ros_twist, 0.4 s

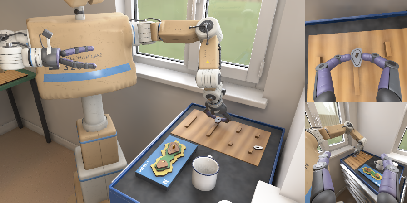R 280 -6 394, 12 99 -7, 99 -12 -8, 126, tips 0 -74 146, 0 74 147. L 308 524 36, -28 44 -85, 84 55 0, 23, tips 0 21 130, 0 -19 131. Base. Camera 1065 -91 649, -82 31 -49, 36 93 0

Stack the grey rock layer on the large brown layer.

right_twist: {linear: {x: 0.000, y: 0.000, z: 0.000}, angular: {x: 0.00, y: 0.00, z: 0.00}}
right_gripper: {position: 0.126}
right_thumb: {thumb_x: 0.000, thumb_y: 0.000, thumb_z: 0.000}
right_index: {index_x: 0.000, index_y: 0.000, index_z: 0.000}
left_twist: {linear: {x: 0.000, y: 0.000, z: 0.017}, angular: {x: 0.01, y: 0.02, z: 0.00}}
left_gripper: {position: 0.009}
left_thumb: {thumb_x: 0.000, thumb_y: 0.000, thumb_z: 0.000}
left_index: {index_x: 0.000, index_y: 0.000, index_z: 0.000}
cmd_vel: {linear: {x: 0.000, y: 0.000}, angular: {z: 0.000}}
